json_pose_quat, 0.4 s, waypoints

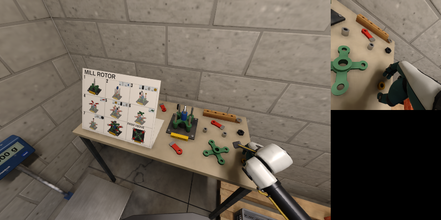R 377 -401 36, 0 0 -100, 85 -52 0, 47, tips 15 16 125, 24 78 126, 6 78 125, -10 40 66, -22 39 60. Base. Camera 88 -8 622, 74 -3 -67, -4 -100 0
{"arm": {"position": [0.377, -0.401, 0.036], "rotation": [0.001, 0.872, 0.489, 0.001], "gripper": 0.047, "thumb": [0.015, 0.016, 0.125], "index": [0.024, 0.078, 0.126], "middle": [0.006, 0.078, 0.125], "ring": [-0.010, 0.040, 0.066], "little": [-0.022, 0.039, 0.060]}, "base": [0.000, 0.000, 0.000]}

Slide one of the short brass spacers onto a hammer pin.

{"arm": {"position": [0.378, -0.406, 0.014], "rotation": [-0.002, 0.872, 0.489, -0.003], "gripper": 0.017, "thumb": [0.015, 0.030, 0.125], "index": [0.024, 0.061, 0.126], "middle": [0.006, 0.062, 0.126], "ring": [-0.010, 0.041, 0.066], "little": [-0.021, 0.039, 0.059]}}
